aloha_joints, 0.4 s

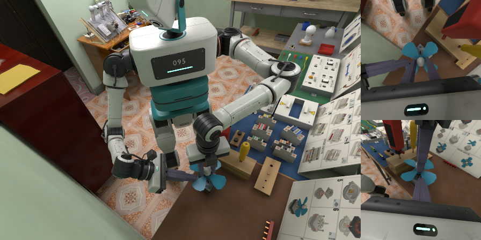R joints 22 21 -14 103 -105 86 -51, 471 -53 92, 13 82 -56, 99 -15 0, 0. L joints 93 12 -93 84 -87 88 -107, 468 7 116, 0 0 -100, -1 100 0, 33. Torso joints 369. Base. Camera 757 -95 759, -66 7 -75, 22 97 -10
[1.618, 0.208, -1.620, 1.471, -1.525, 1.539, -1.874, 0.25, 0.390, 0.363, -0.237, 1.797, -1.836, 1.495, -0.886, 0.00, 0.369, 0.000, 0.000, 0.000]

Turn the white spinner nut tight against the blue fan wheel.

[1.623, 0.206, -1.627, 1.469, -1.519, 1.535, -1.020, 0.25, 0.391, 0.363, -0.237, 1.797, -1.836, 1.495, -0.885, 0.00, 0.369, 0.000, 0.000, 0.000]
